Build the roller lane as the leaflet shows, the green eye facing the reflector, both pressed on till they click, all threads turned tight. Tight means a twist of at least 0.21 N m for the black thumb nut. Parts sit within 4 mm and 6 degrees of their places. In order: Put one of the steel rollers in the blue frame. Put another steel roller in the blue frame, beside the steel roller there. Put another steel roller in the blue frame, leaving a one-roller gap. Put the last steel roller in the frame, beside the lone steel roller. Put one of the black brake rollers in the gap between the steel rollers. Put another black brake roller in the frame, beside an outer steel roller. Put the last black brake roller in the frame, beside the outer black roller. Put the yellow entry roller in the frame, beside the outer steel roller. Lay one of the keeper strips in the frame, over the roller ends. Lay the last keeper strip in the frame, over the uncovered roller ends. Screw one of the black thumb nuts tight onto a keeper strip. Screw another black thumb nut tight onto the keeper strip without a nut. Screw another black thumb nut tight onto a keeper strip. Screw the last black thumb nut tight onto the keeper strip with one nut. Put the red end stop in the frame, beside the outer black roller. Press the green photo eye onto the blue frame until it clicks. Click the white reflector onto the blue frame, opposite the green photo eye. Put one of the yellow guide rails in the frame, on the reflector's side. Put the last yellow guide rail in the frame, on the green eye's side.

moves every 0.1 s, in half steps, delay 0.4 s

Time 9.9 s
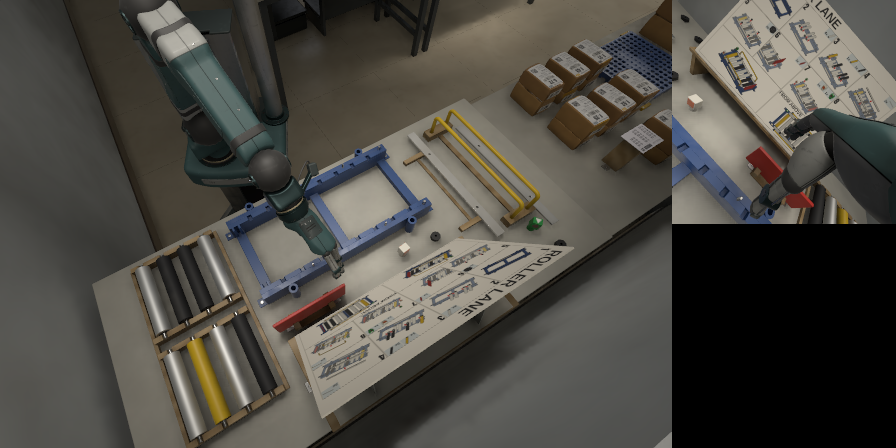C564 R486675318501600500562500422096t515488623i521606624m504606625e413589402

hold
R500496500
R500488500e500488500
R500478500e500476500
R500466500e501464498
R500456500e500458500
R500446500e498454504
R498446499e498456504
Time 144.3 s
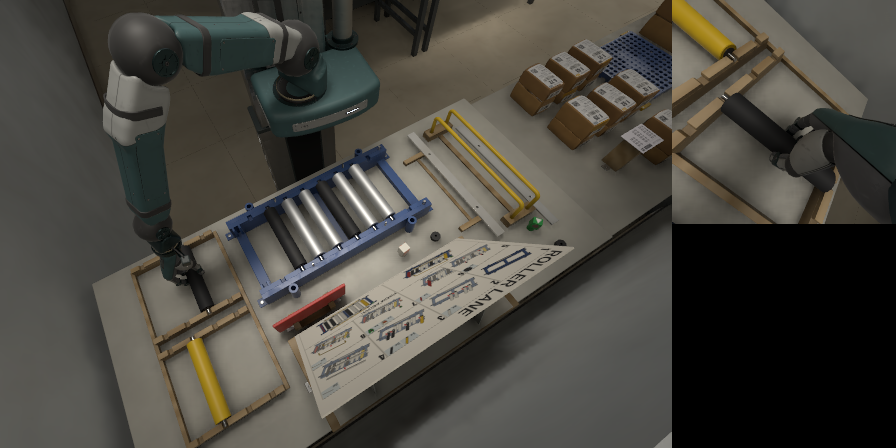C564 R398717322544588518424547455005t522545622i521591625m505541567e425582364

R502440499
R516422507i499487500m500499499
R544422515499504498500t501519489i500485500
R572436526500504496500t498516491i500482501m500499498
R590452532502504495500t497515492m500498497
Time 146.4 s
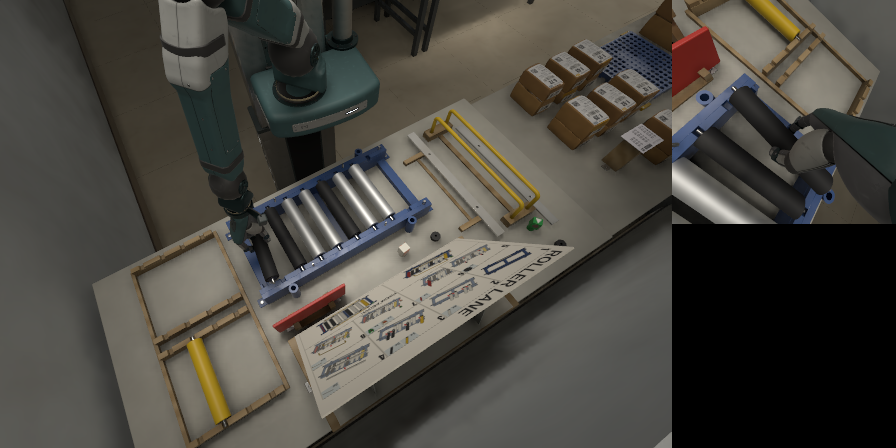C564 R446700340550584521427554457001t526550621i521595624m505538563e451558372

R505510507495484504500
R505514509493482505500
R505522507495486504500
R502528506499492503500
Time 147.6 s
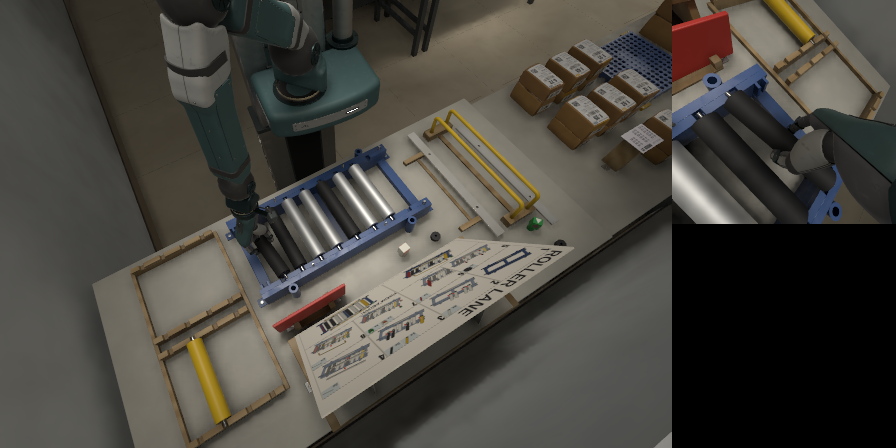C564 R447707342544587523432549445002t523548622i521593625m505537561e449562367

R505494502
R504488500
R504484500
R502486499t501516492i499482501
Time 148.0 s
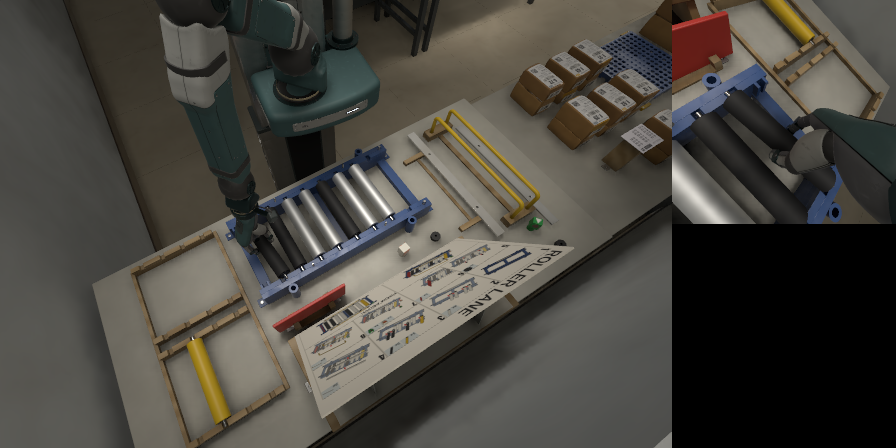C564 R447707342543587523432549445002t524548622i522593625m505537561e449562368

R500492500t499516492
Rt498516492
R500496500t498515492
hold
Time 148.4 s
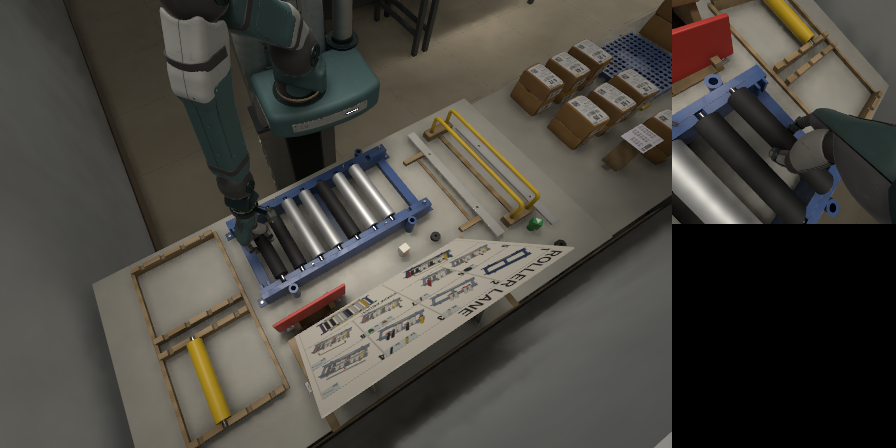C564 R447705342544586524432550446002t525549621i521594625m505538562e450560369

hold
R500500500498504501500
R502504499497508499500
R502510499
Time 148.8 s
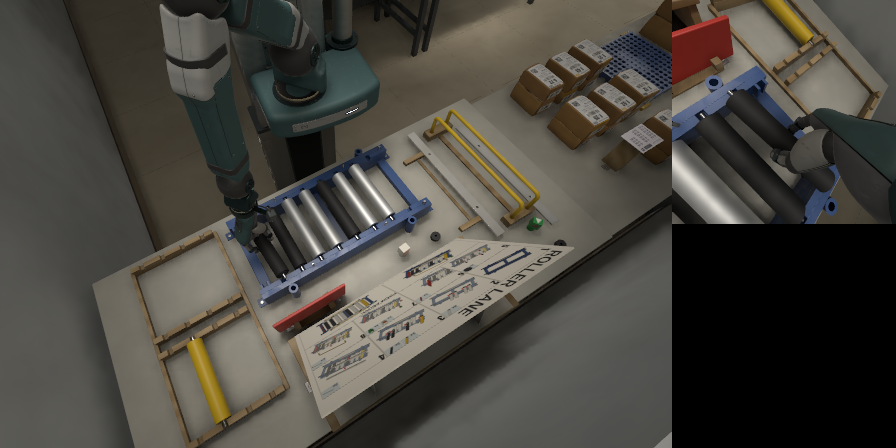C564 R447704342544586524432550446002t523549622i521595625m505538563e450560370

R502514499498504501500t503515492
R499514498
R500512500t504515492
R500510500
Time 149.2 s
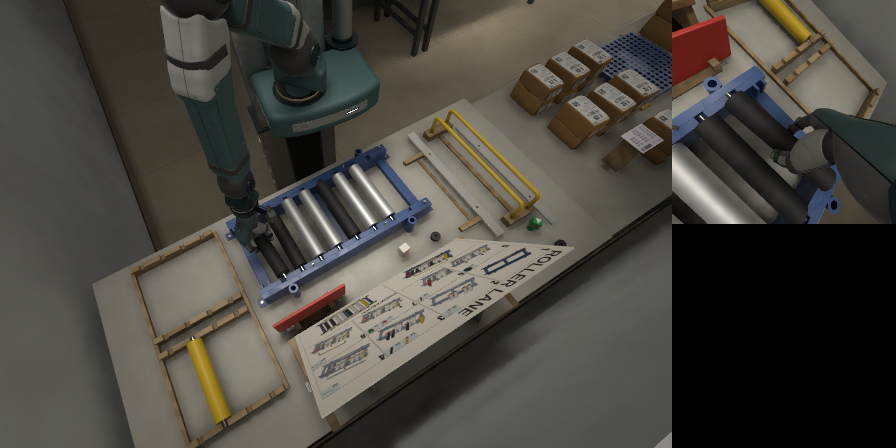C564 R448706342546586522431550448002t522549622i521595625m505538563e450561369

Rt501515492
hold
hold
Rt498479505i500502500m500505502
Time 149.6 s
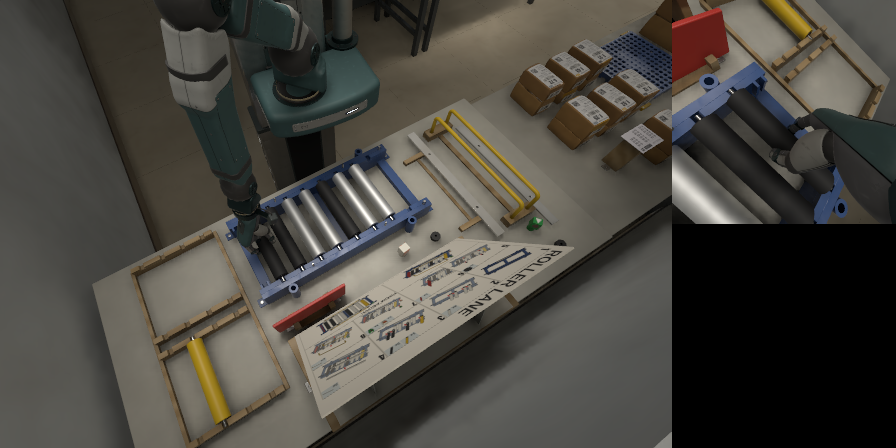C564 R448709341546586521430550449002t525549622i521594625m505538563e449563366

Rt496465506i500503500m500507503
Rt496460505i500504500m500508503
R501502504t498477502i500501500m500502501
R507506506502500499500t498481501i500499500m500497499
R508508510t499492501i500497500m500495499
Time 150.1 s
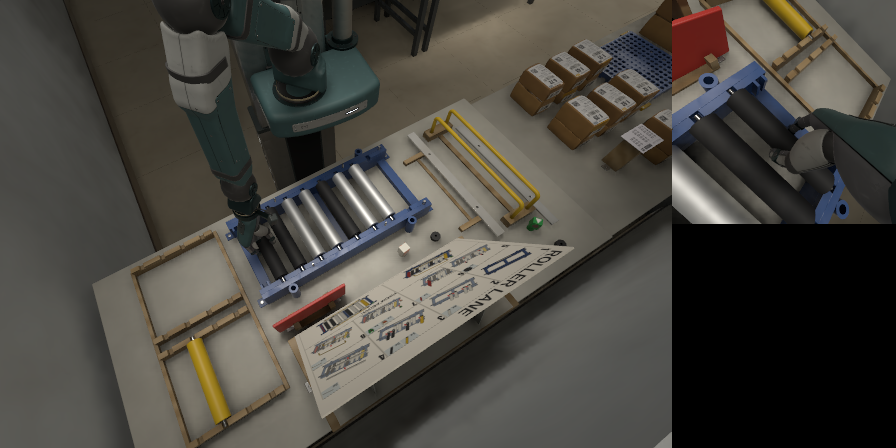C564 R448709341546586521430550449012t524541624i521596625m505541563e449563366

Rt500500501
Rt502507500
Rt504512498
Rt505512497i500497501
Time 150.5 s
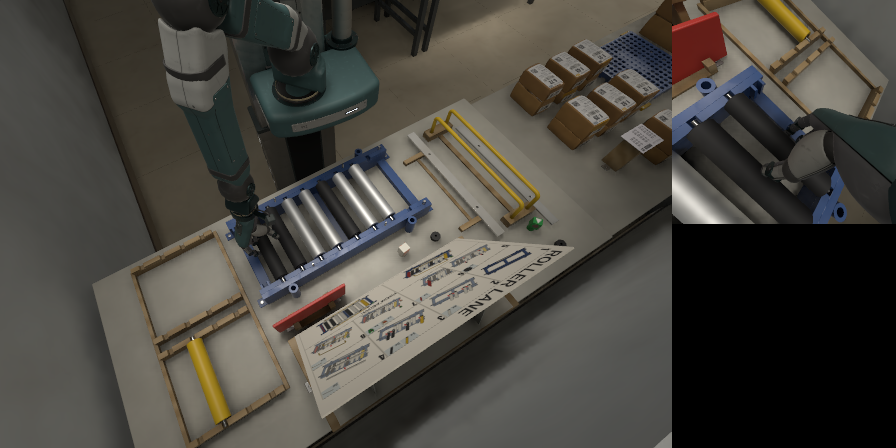C564 R447708340546586521430550449028t521526626i521597625m505543565e449563367

Rt505507497i500496501
Rt500497500i500494501m500500499
Rt497492502i500494501m500499499
Rt496491503i500494501
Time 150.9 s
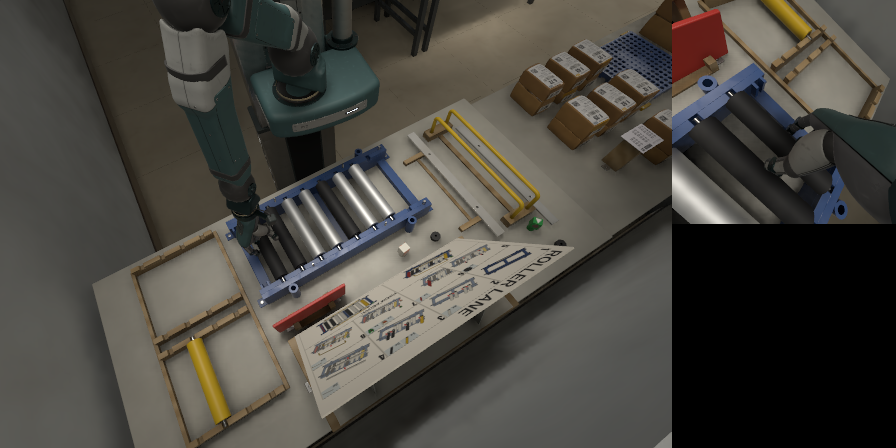C564 R448709341546586521430550449016t524538625i521597625m505541564e449563366

Ri500494501
Rt496492502i500494500
R503498501t495488502i499495499m500501500
R500492500t494486501i499496499
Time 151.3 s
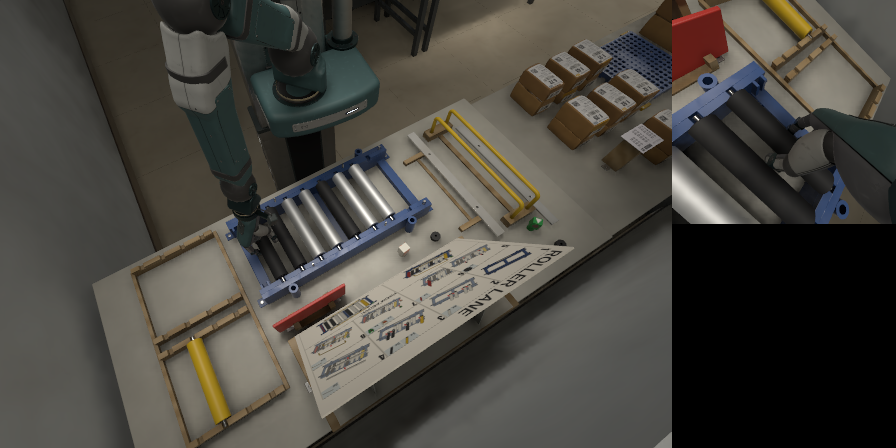C564 R447709341546586521430550449016t525537625i521595625m505540564e449563366

R496482500500502500500t494486501i500498500
R496468500t496489500i501499501
R497456499t501500500i501499502
R500450500t504507500i501497502
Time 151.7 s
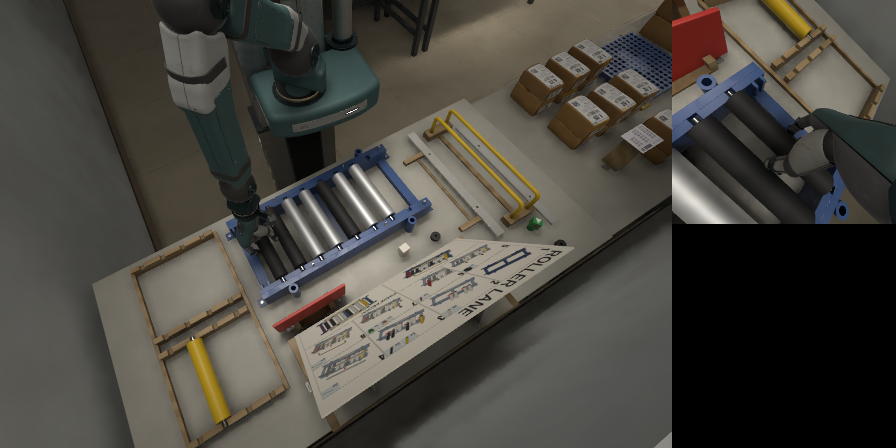C564 R447709341546586521430550449018t523534626i520594624m505540563e449563367

R500454500t504509500i501496502
R499470498t502508499i500499500
Rt500506499i500502500
Rt499504499i499502499
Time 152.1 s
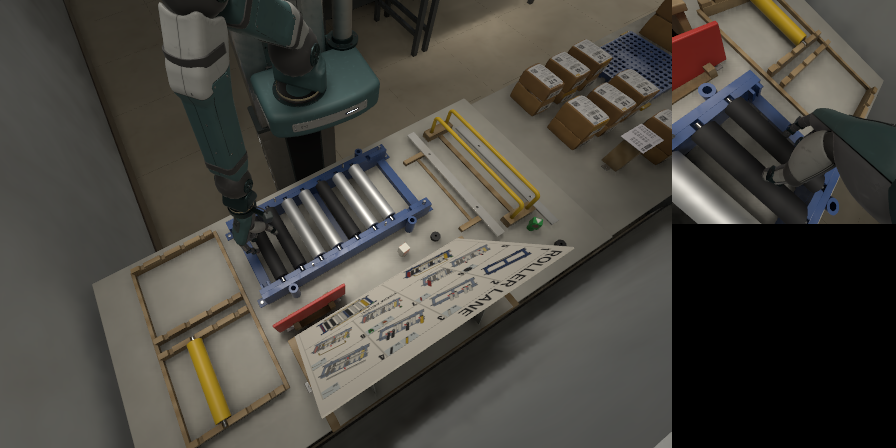C564 R446702341546586520429550450029t519524626i521596625m505541563e451557373

Ri500502499
Rt499502499
Ri500501500
hold
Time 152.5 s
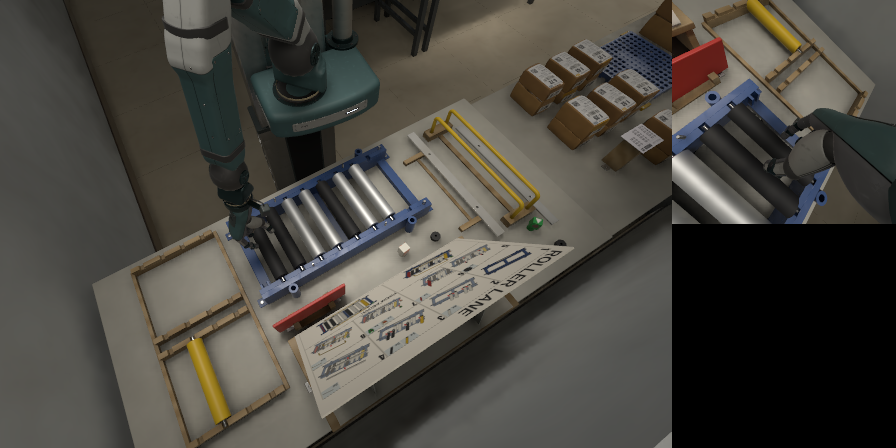C564 R446696341546586521429550450019t522534626i521595626m505541563e453555376

hold
hold
hold
hold
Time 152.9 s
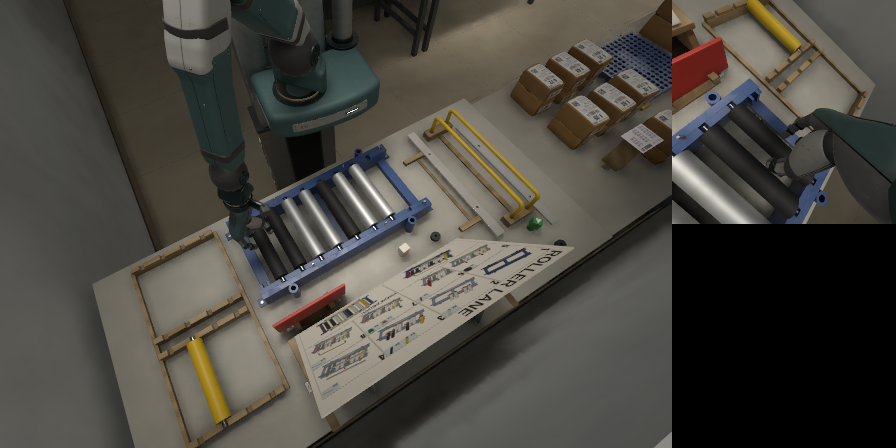C564 R446696341546586521429550450017t521536625i521596625m505541563e453555376

hold
hold
hold
hold
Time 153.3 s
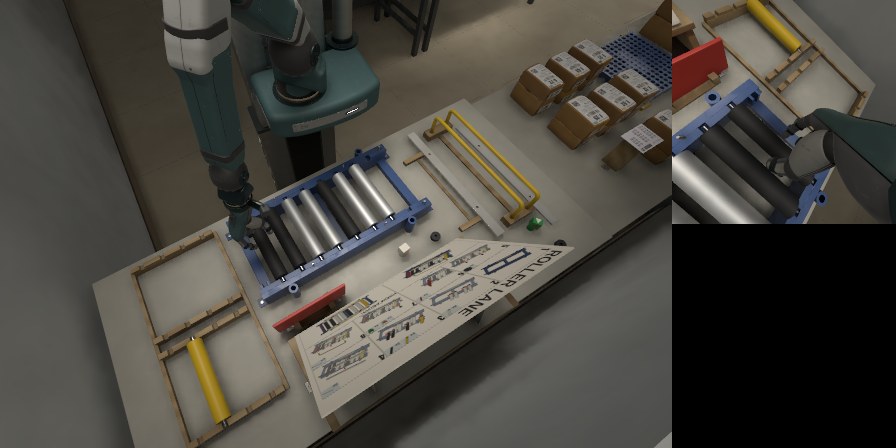C564 R446697341546586521429550450017t521536625i521596625m505541563e453555376

hold
hold
hold
hold
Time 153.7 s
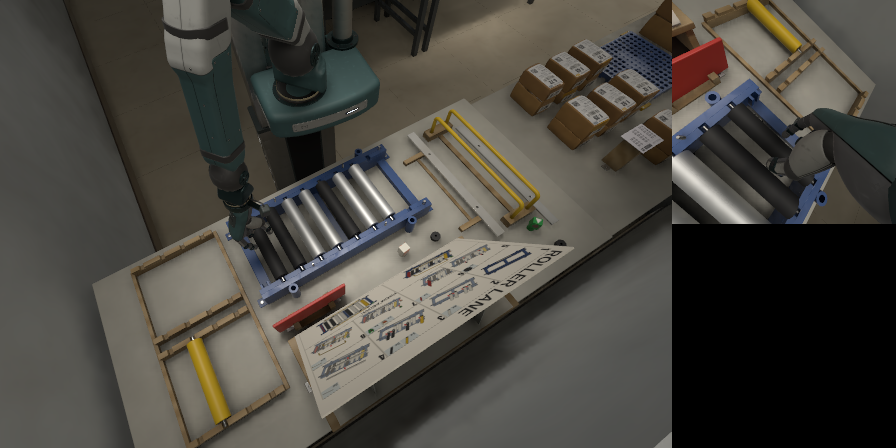C564 R446697341546586521429550450017t521536625i521596625m505541563e453555376

hold
hold
R491500471
R479502441500502500500
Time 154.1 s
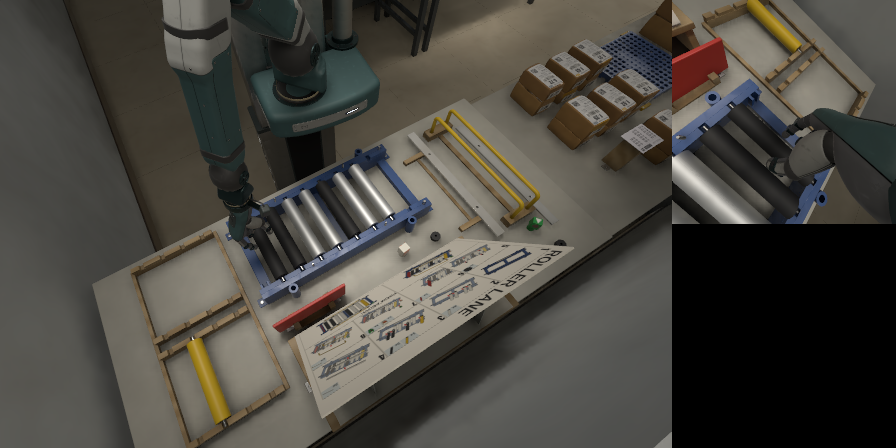C564 R446697341546586521429550450017t521536625i521596625m505541563e453555376

R467504410498504501500
R461504389498504501500
R457504377496504500500
R455506374496506500500
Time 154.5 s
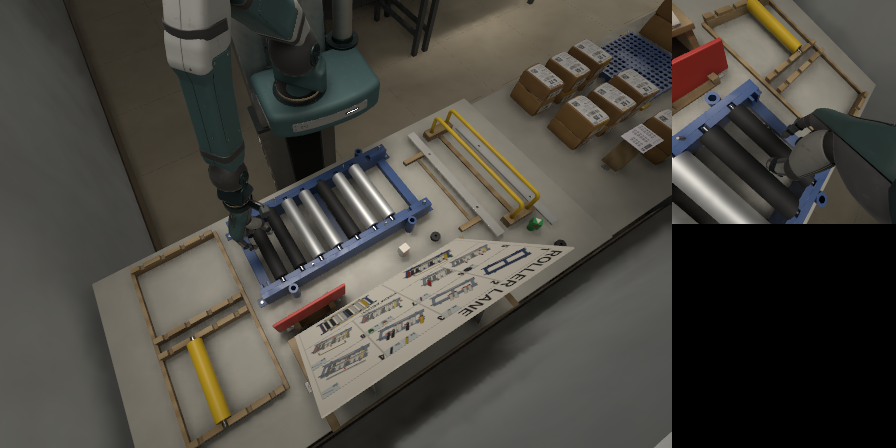C564 R445696337546586520429550450017t521536625i521596625m505541563e452556374

R455506372496506500500
R455506372496506500500
R455506372496506500500
R455504372496506500500
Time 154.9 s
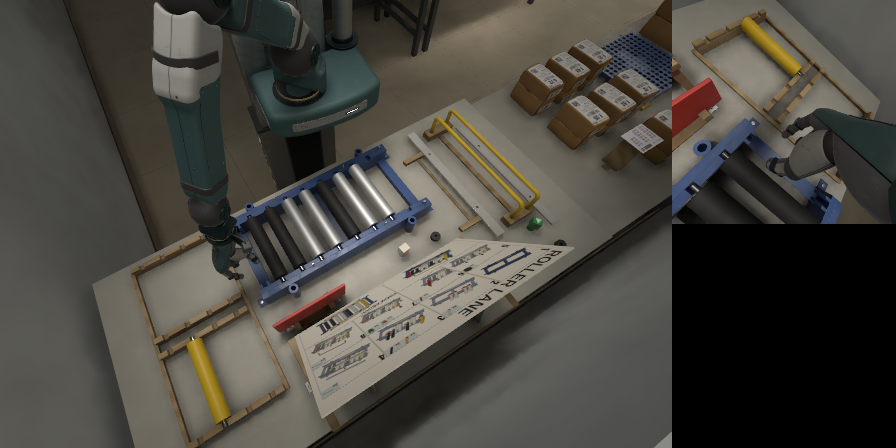C564 R437697314547587518428549451017t521536625i521596625m505541563e449565364

R455504372494506500500
R454506376494506500500
R461510393496506500500
R469514415
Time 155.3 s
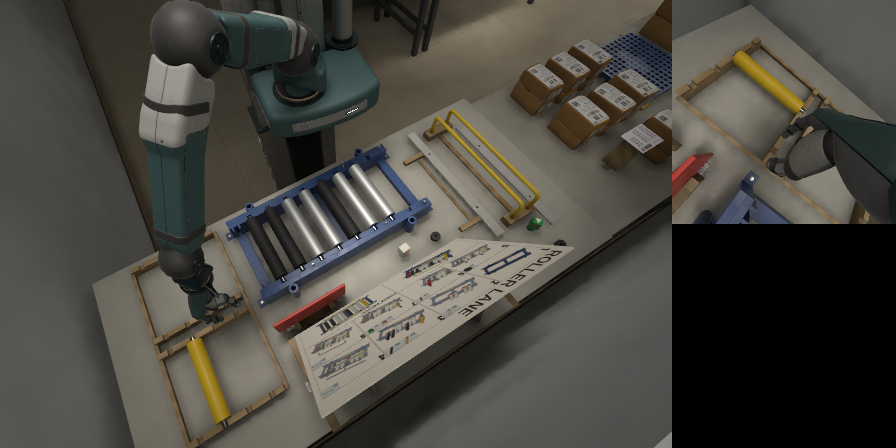C564 R427699287548587515426549454017t521536625i521596625m505541563e445580354

R482520449496504501500
R492522479496502501500
R499514496
hold
